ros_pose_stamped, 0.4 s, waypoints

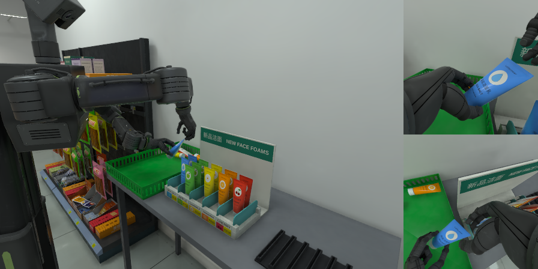R 496 133 251, -34 44 -83, 77 -38 -51, 32, tips 13 17 104, 20 62 106, 5 62 105, -8 34 55, -18 33 50. L 462 198 151, 71 -36 -61, -59 -78 -22, 33, tips 13 -16 105, 20 -62 105, 5 -61 105, -9 -35 48, -18 -35 43. Base. Camera 253 -796 535, 32 90 -28, 94 -33 1
right_pose: {position: {x: 0.4960, y: 0.1325, z: 0.2510}, orientation: {x: -0.829, y: -0.478, z: 0.038, w: 0.288}}
right_gripper: {position: 0.0320}
right_thumb: {thumb_x: 0.0126, thumb_y: 0.0172, thumb_z: 0.1043}
right_index: {index_x: 0.0204, index_y: 0.0617, index_z: 0.1058}
right_middle: {middle_x: 0.0052, middle_y: 0.0617, middle_z: 0.1054}
right_ring: {ring_x: -0.0080, ring_y: 0.0335, ring_z: 0.0551}
right_little: {little_x: -0.0180, little_y: 0.0328, little_z: 0.0497}
left_pose: {position: {x: 0.4623, y: 0.1978, z: 0.1507}, orientation: {x: 0.835, y: -0.327, z: 0.439, w: 0.043}}
left_gripper: {position: 0.0329}
left_thumb: {thumb_x: 0.0126, thumb_y: -0.0157, thumb_z: 0.1046}
left_index: {index_x: 0.0201, index_y: -0.0616, index_z: 0.1054}
left_middle: {middle_x: 0.0052, middle_y: -0.0609, middle_z: 0.1054}
left_ring: {ring_x: -0.0087, ring_y: -0.0347, ring_z: 0.0478}
left_little: {little_x: -0.0180, little_y: -0.0346, little_z: 0.0433}
base: {forward: 0.0000, left: 0.0000, turn_left: 0.000}

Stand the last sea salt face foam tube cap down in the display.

right_pose: {position: {x: 0.4960, y: 0.1322, z: 0.2514}, orientation: {x: -0.829, y: -0.479, z: 0.037, w: 0.287}}
right_gripper: {position: 0.0317}
right_thumb: {thumb_x: 0.0127, thumb_y: 0.0171, thumb_z: 0.1043}
right_index: {index_x: 0.0204, index_y: 0.0618, index_z: 0.1058}
right_middle: {middle_x: 0.0049, middle_y: 0.0614, middle_z: 0.1054}
right_ring: {ring_x: -0.0080, ring_y: 0.0337, ring_z: 0.0545}
right_little: {little_x: -0.0176, little_y: 0.0328, little_z: 0.0493}
left_pose: {position: {x: 0.4524, y: 0.1872, z: 0.1533}, orientation: {x: 0.817, y: -0.303, z: 0.487, w: 0.051}}
left_gripper: {position: 0.0179}
left_thumb: {thumb_x: 0.0139, thumb_y: -0.0372, thumb_z: 0.0985}
left_index: {index_x: 0.0190, index_y: -0.0509, index_z: 0.1032}
left_middle: {middle_x: 0.0044, middle_y: -0.0502, middle_z: 0.1024}
left_ring: {ring_x: -0.0089, ring_y: -0.0349, ring_z: 0.0476}
left_little: {little_x: -0.0177, little_y: -0.0346, little_z: 0.0435}
base: {forward: 0.0001, left: 0.0001, turn_left: 0.000}
